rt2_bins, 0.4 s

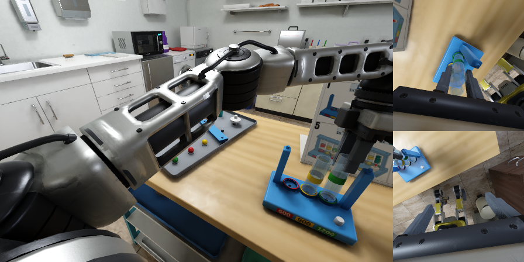R 360 -181 337, 0 0 -100, 1 -100 0, 110. L 524 33 131, -19 -5 -98, -85 -49 19, 29. Base. Head 46 32. Camera 103 64 380, 60 61 -53, 71 -70 0

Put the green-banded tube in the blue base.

0 128 128 128 128 128 128 0 129 128 123 129 127 128 216 128 128 128 128 128
